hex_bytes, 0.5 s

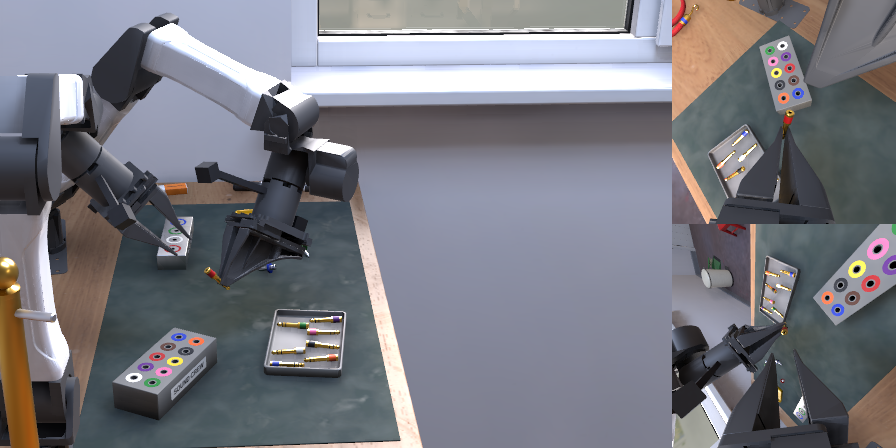R -195 608 1237, 62 75 22, -65 65 -40, 23. L -137 666 1252, -28 78 -56, -63 29 72, 5. Camera 767, 1 43 91, 100 -1 0

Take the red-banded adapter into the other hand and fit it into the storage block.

8017FC84A8117FD7BCAFE82D83381580B82E7C8FEC
